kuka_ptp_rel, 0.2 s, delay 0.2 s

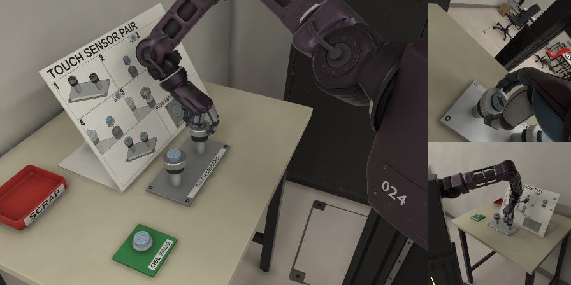R joints 34 111 -87 90 -48 76 18, 106 -507 84, 0 0 -100, -52 86 0, 44, tips 12 11 105, 21 68 105, 5 68 106, -9 35 47, -18 35 43. Torso joints 671. Base. Camera 497 113 630, -44 -63 -63, -82 57 0

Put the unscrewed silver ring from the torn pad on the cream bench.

PTP_REL {A1 -7.86, A2 2.57, A3 6.11, A4 9.86, A5 -15.44, A6 -4.15, A7 -6.95}
GRIP(29.1)
SET_torso({t1 -1.8})
